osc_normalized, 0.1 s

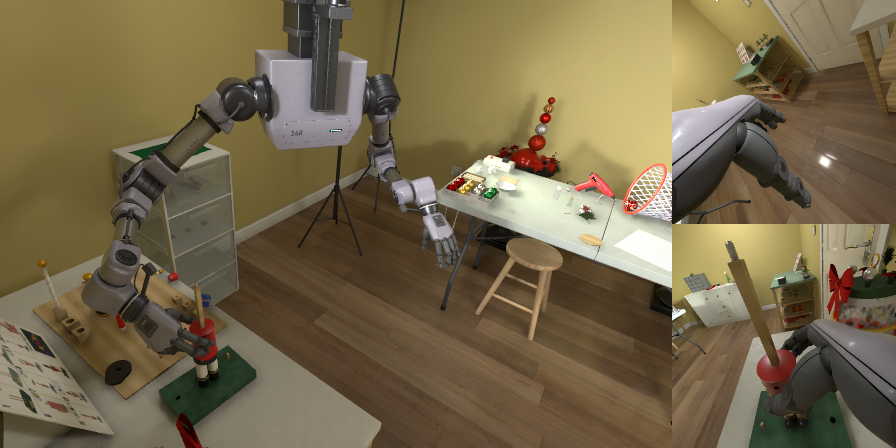R 448 -408 191, -14 72 -68, 98 20 1, 67, tips 16 6 124, 24 87 125, 5 87 126, -12 41 60, -27 39 54. L 306 344 152, 10 12 -99, -99 6 -9, 96, tips 15 12 123, 26 -105 124, 5 -106 125, -16 -106 122, -40 -102 103. Base. Camera 1152 -432 898, -77 37 -51, 39 92 7

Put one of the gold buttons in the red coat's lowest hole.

[0.000, 0.000, 0.000, 0.000, 0.000, 0.000, -0.40, 0.000, 0.000, 0.000, -0.003, -0.006, 0.000, 0.000, 0.000, 0.000, 0.001, -0.011, 0.010, 0.000, 0.000, 0.000, 0.000, 0.000, 0.000, 0.000, 0.000, 0.000, -1.00, 0.000, 0.000, 0.000, 0.000, 0.000, 0.000, 0.000, 0.000, 0.000, 0.000, 0.000, 0.000, 0.000, 0.000, 0.000, 0.000, 0.000, 0.000]
